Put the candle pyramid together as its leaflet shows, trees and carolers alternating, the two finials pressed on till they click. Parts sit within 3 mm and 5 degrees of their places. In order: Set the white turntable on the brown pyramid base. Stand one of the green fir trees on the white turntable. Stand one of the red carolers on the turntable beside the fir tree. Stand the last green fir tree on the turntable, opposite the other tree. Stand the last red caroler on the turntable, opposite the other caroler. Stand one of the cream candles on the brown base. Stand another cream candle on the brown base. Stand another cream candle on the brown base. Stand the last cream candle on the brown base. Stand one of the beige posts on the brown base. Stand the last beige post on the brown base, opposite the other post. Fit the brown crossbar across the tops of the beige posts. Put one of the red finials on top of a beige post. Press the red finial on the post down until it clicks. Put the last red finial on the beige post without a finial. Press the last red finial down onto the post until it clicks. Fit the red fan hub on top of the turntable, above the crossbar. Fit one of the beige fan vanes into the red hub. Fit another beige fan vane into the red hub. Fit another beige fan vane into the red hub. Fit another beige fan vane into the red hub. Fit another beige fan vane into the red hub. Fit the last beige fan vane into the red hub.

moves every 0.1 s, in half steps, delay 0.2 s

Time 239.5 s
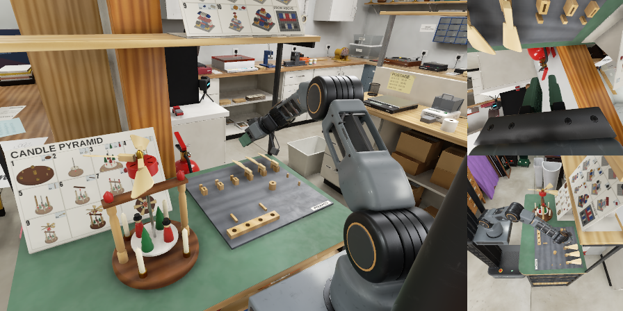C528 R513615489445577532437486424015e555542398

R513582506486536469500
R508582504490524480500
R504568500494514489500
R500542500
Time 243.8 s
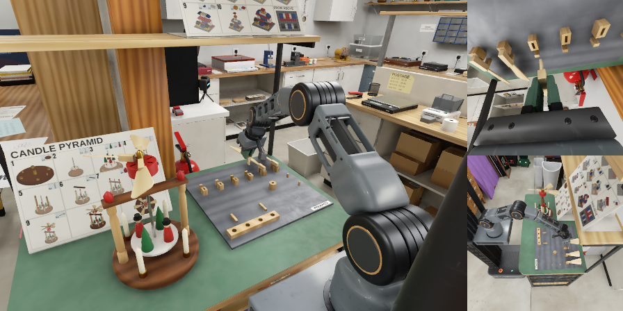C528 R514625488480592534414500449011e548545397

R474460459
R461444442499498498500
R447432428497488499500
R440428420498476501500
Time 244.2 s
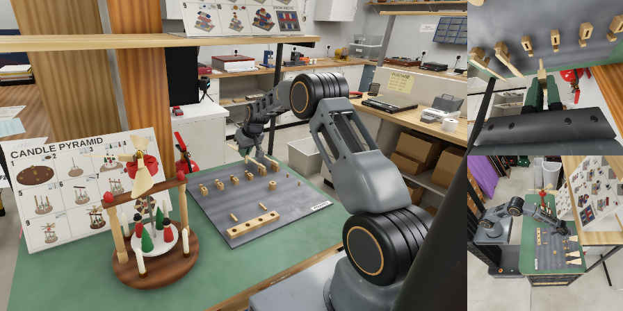C528 R508617479481592534414501448011e546536391

R435424418498460501500
R433426418498448501500
R429428418498442501500
R427428419496438501500
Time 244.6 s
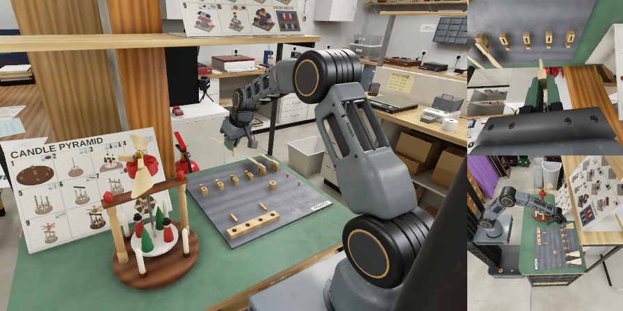C528 R494601461472592527432501427011e544524378

R427428419496438501500
R427428419498438501500
R426430417498438501500
R425432415496440501500
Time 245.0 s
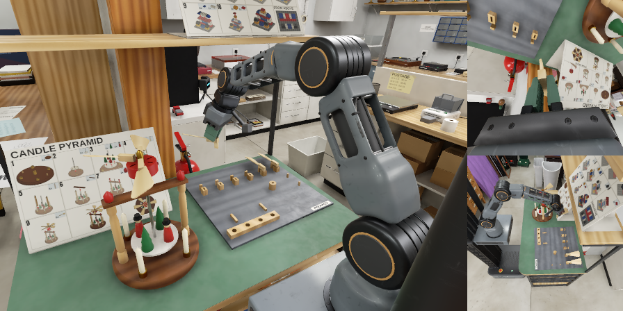C528 R479585443464593511471500404011e543519370

R425434415496440501500
R427434414498438501500
R428438412498438501500
R431440406498438501500
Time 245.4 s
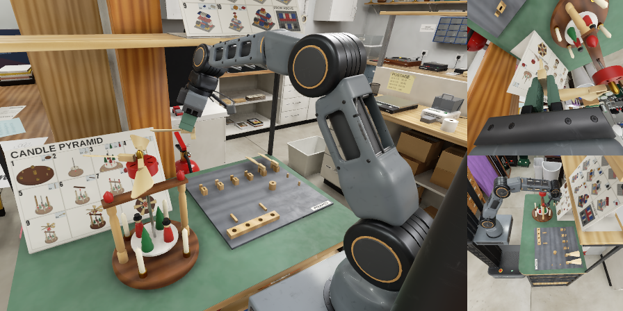C528 R461569422464593490522498402011e538519366

R436444402497440499500
R440450398497442499500
R445462394498448501500
R451476392498458501500
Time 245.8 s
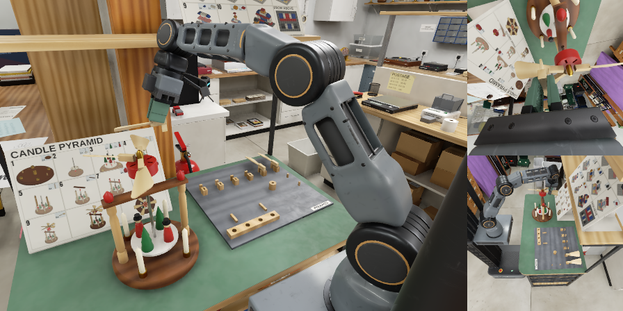C528 R447557401473593475562497421011e529523364

R463500407497474499500
R476524430498488501500
R486548458
R495560481
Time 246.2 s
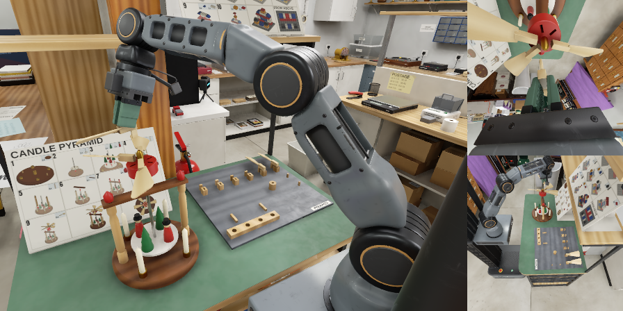C528 R440558383478593470574496433011e524523357

R498552494
R502532499
R503514501
R501504502
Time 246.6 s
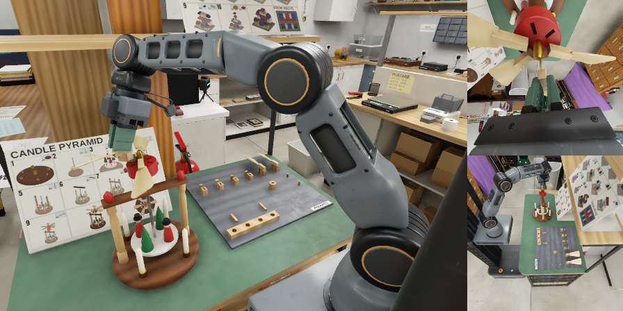C528 R439568381477592470574496433011e525522356

hold
hold
hold
R503504501
R504510500
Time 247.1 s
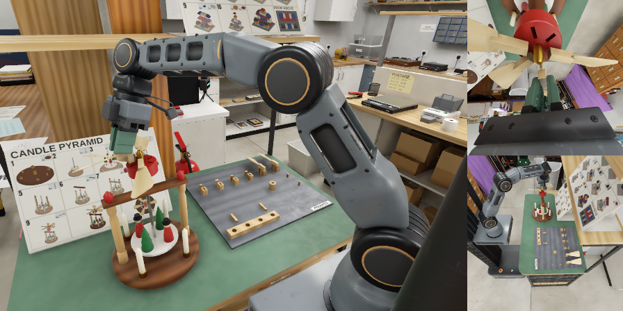C528 R439569381477593470574497433011e525522356

R502510499
R500510500
R500512500
R502512499
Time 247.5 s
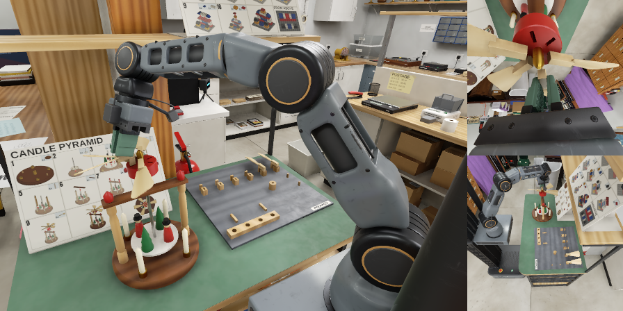C528 R439571381477593470574496433011e525522356

R502510499
R500510500
R501510502
R503510501
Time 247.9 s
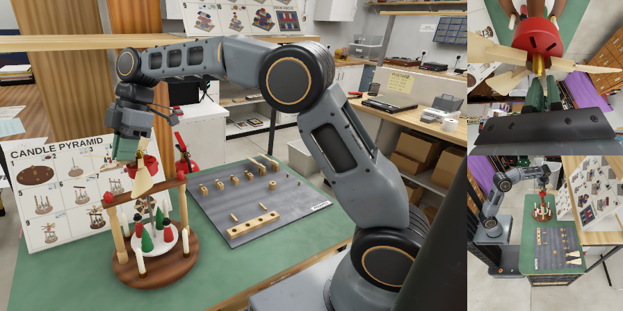C528 R440574381477593470574497433011e525522356

R502510499
R500510500
hold
hold
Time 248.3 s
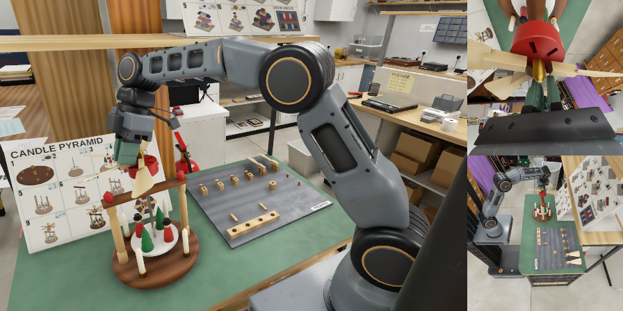C528 R440576381477593470574496433011e525522356

hold
R502502499500496500500
R504502499500492500500
R505500496500486500500
R507500495500478500500
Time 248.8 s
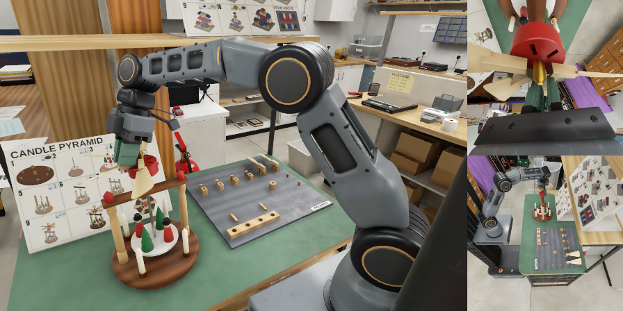C528 R440576381478593469576497435011e525522356

R509500495500470500500
R512500493501466502500
R514500492501464502500
R515500494501460502500
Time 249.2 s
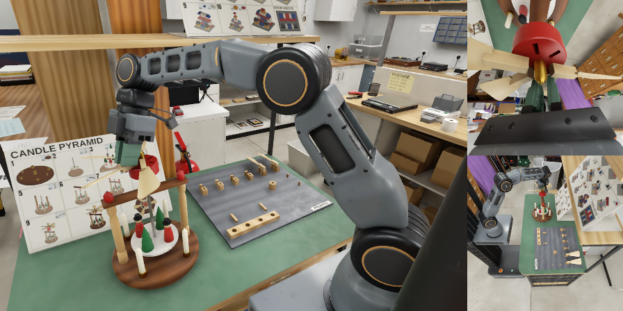C528 R442576380484593466586497450011e524523357

R516500496500458500500
R516500496500458500500
R515500499499462503500
R513500500499466503500
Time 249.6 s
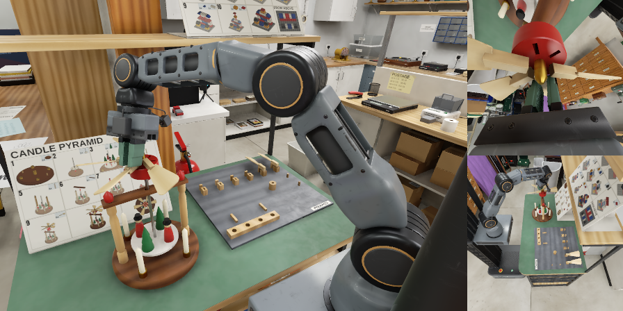C528 R445576378494593463598498478011e522524357

R511500502500470500500
R509500501500476500500
R506500500500482500500
R504500500500490500500
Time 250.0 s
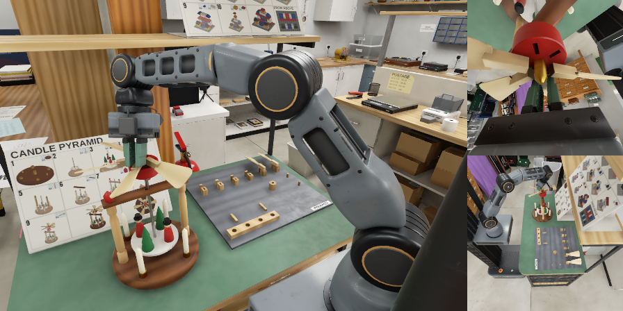C528 R448576378502593462600499504011e521525358

R502500499500496500500
hold
R500500500500506500500
R498500501500510500500
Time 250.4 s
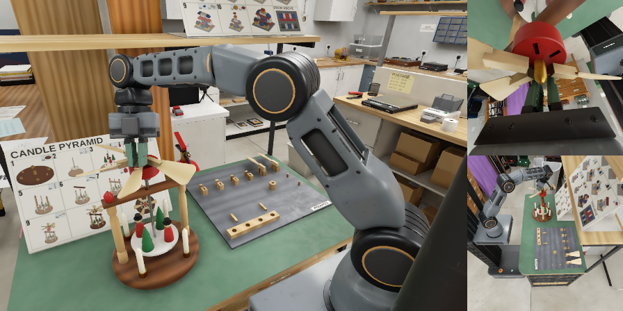C528 R449576378505593463599499510011e521526358

R500500500500508500500
hold
hold
hold
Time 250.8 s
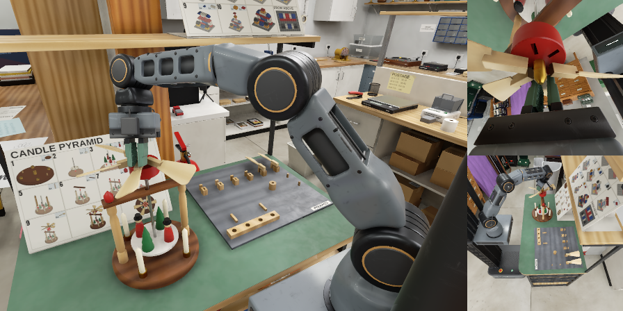C528 R448576378503593463600499505011e521525358

R500500500500496500500
R500500500500494500500
hold
hold
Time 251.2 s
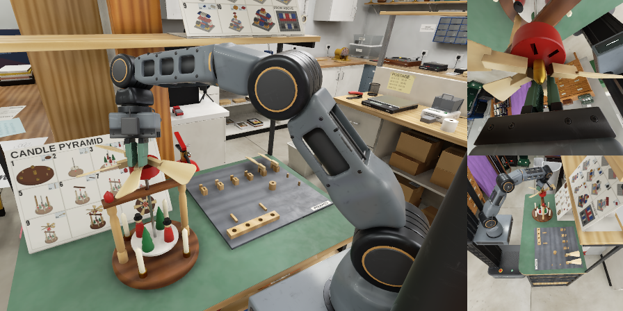C528 R448576378504593463600499507011e521525358

R501500502500500500510
R501500502500500500506
R500500500
hold
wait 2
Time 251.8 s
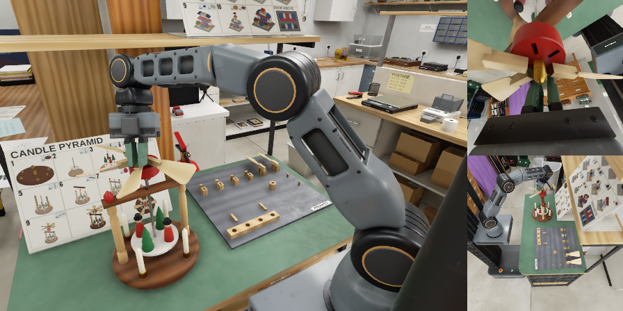C528 R448576378504593463600499508017e521525358

R500492500
R500478500
R508466504
R519458512
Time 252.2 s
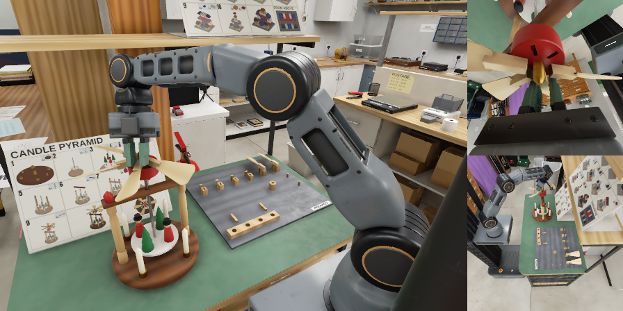C528 R448574378504593463600499508017e521525358

R541462529498504501500
R568474551498508501500
R584490571498520501500
R586508581498534501500
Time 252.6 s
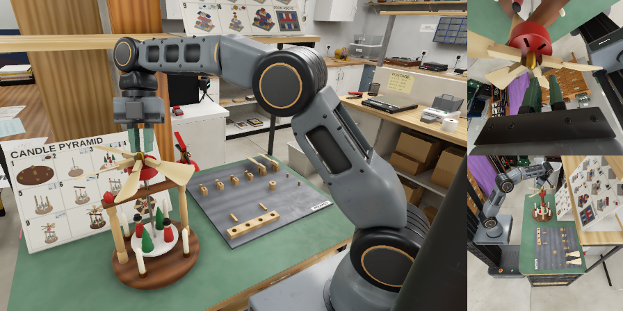C528 R455567383503592462600499506017e528521358

R584522586497548499500
R577532591497558499500
R572540595496564500500
R566544597496566501500
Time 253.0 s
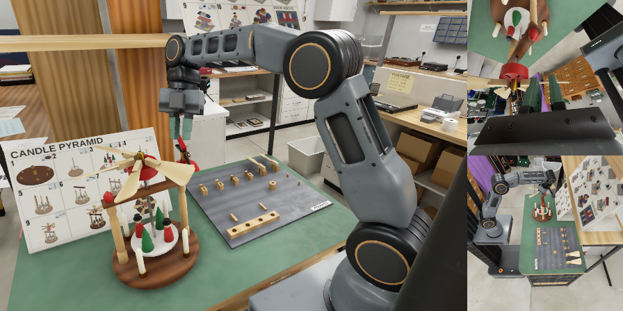C528 R474569401491592461597499476017e539517362

R560548597499566503500
R558552598499566503500
R557556600499566503500
R557556600499566503500
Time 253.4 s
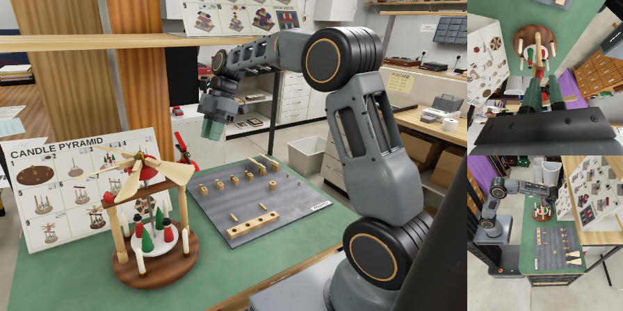C528 R488579422471590468574500432017e547517369

R554556599499566503500
R555558601499566503500
R553558602500564504500
R556560603501566504500
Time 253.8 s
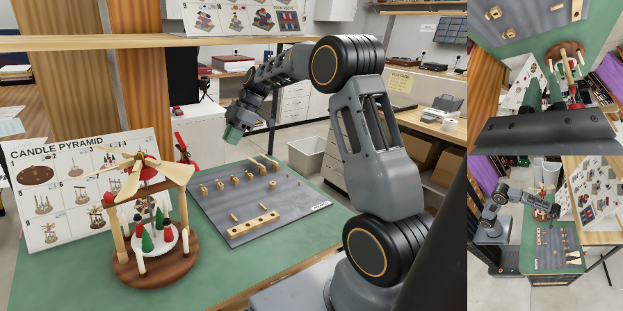C528 R501592444457589485531499405017e552522378

R558560602503566503500
R558560602503566503500
R560560602501566504500
R563560600504568505500
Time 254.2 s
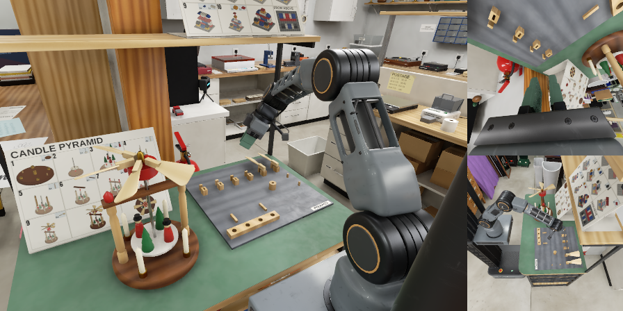C528 R514605467452587508482499402017e556530388

R564560598505566502500
R567560599505566502500
R568560596505560502500
R571562591503550503500
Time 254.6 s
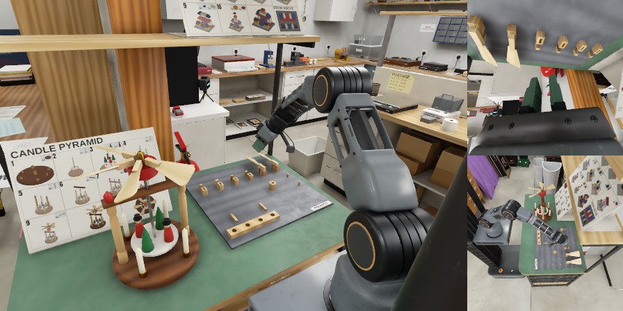C528 R528618488460586532437500423017e560541398

R564560579503534501500
R550558560502518499500
R532548539502508499500
R513538518
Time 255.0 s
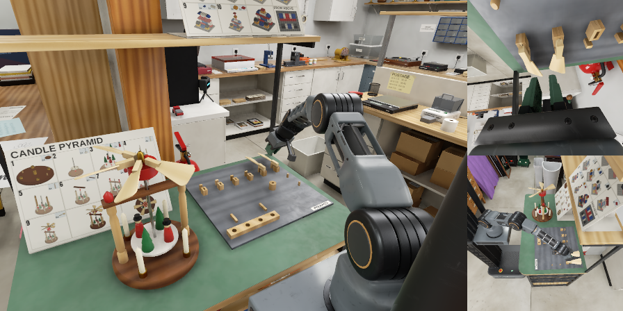C528 R543631507471585545415499447017e564560407

R500526504
R496512501502500499500
hold
hold
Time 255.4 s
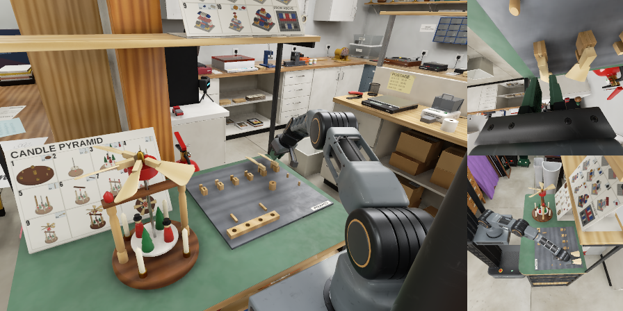C528 R547639510472584546414499449017e565566409

hold
hold
R497508499500500500503
R497518499
R497524499
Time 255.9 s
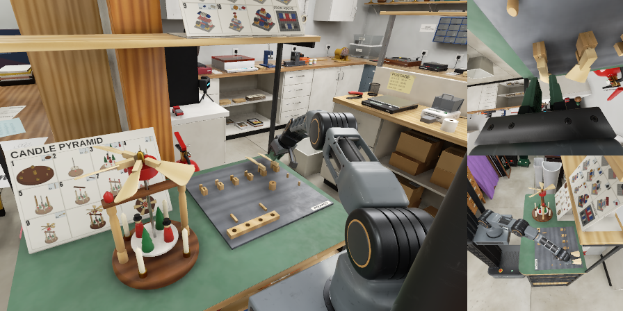C528 R546639510472584547414500449017e565566409

R498522501
R498514501
hold
hold
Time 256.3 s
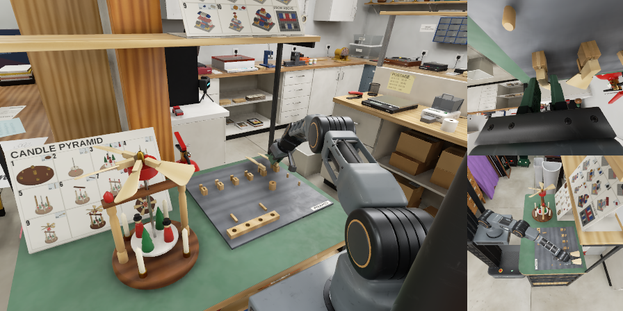C528 R546644510472584546414500449020e564569409

hold
hold
R500500500501500502480
hold
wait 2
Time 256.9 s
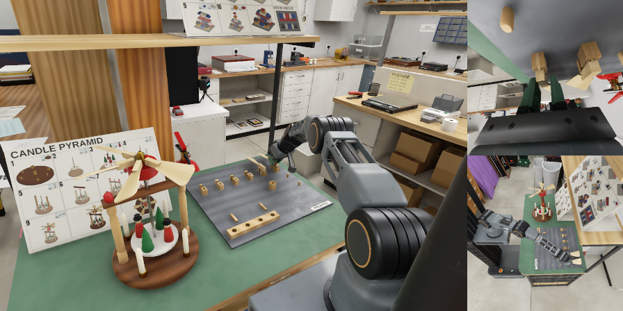C528 R546644511472584547414499449019e564569409

hold
R499500498
R499494498
R499484498
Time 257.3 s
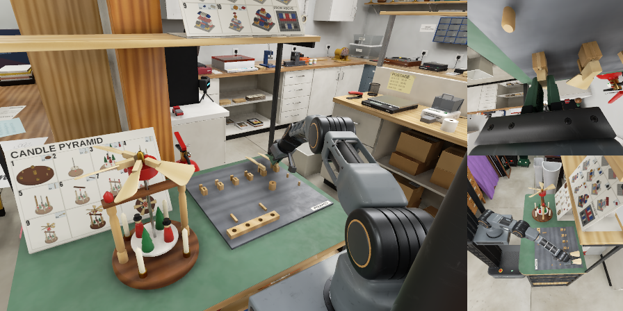C528 R546644511472584547414499449011e564569409

R499468498
R500456500
R497446497499502498500
R491436493
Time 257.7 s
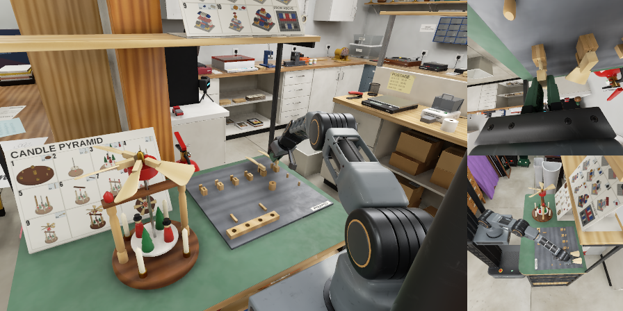C528 R546638510472584547414499449011e564565408

R489444489500502500500
R490462491500504500500
R493480494
hold
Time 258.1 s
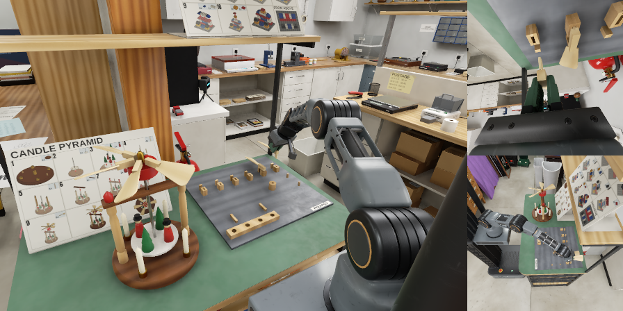C528 R544626508473584547413500451011e563556405

hold
hold
hold
R492490495
R482476486
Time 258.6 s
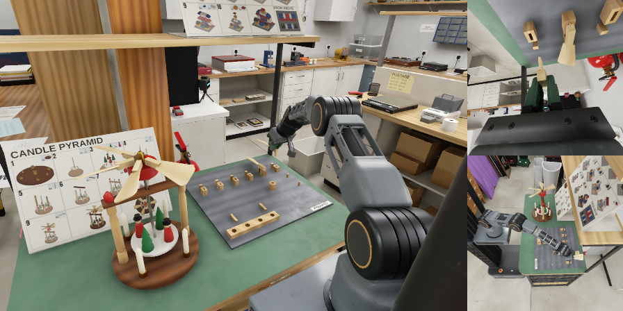C528 R543625508473584547413500451011e563555405

R463456471500506500500
R449440455500512500500
R438428444500520500500
R433426435500530500500
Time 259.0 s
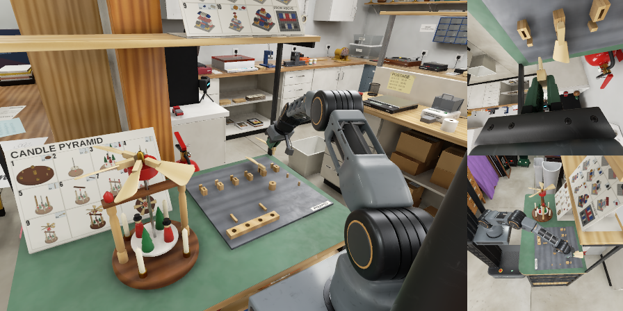C528 R538618504475584548411500454011e559544399

R433430431501536502500
R435434428501536502500
R435440424500538500500
R436442420502540499500
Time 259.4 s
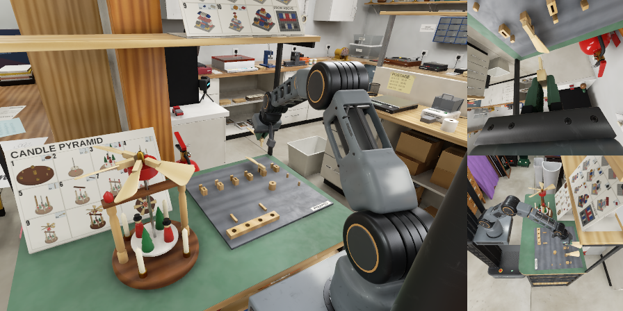C528 R523603489485583554403499476011e551528385

R433444414503540501500
R435448411501540502500
R436452409500540500500
R434454405502542499500
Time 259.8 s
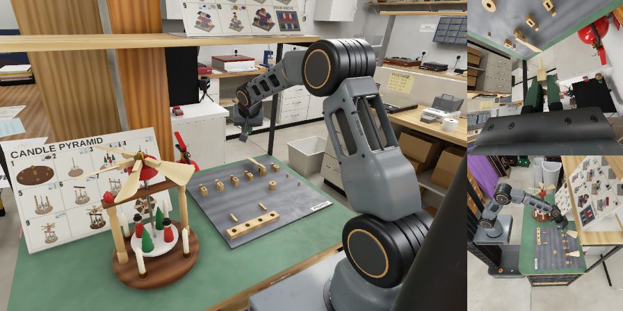C528 R509590471501582557400498504011e545519371

R436458404502542499500
R436460402502540499500
R435460401502540499500
R437462400502542499500
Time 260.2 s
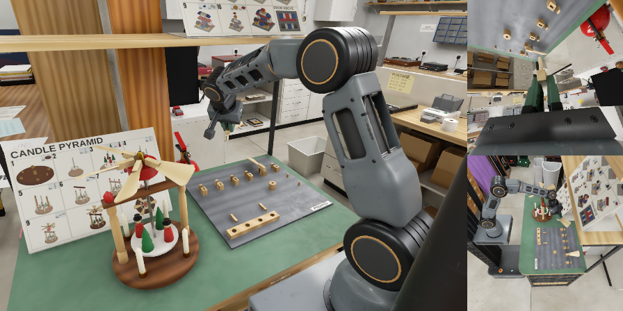C528 R494580450518581556406497535011e540516361

R437464400501542497500
R435466396501542497500
R433468397500540500500
R433468397500540500500
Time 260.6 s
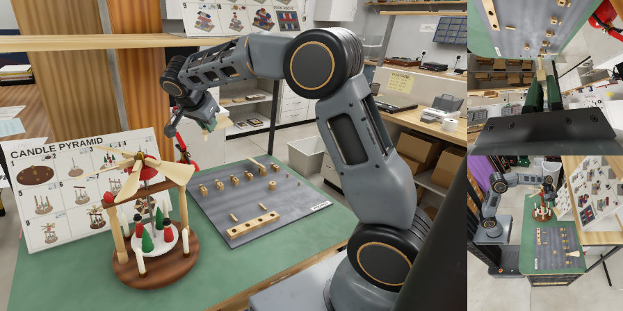C528 R480571428534580549421496561011e531518356

R432468399501534497500
R432470404501528497500
R442478419499518498500
R454488440497510499500
